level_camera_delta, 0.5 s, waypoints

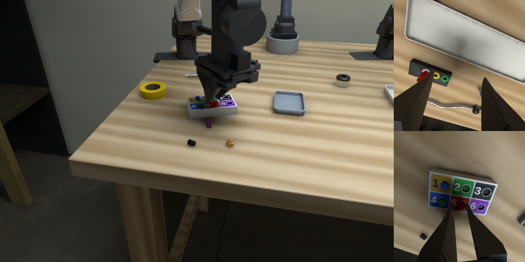R 29 289 588, 0 100 0, 85 0 53, 21. L 549 219 586, -5 100 -7, 100 5 -5, 75. Camera 331, -1 54 84, 100 1 0

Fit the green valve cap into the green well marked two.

R476503494499499500499
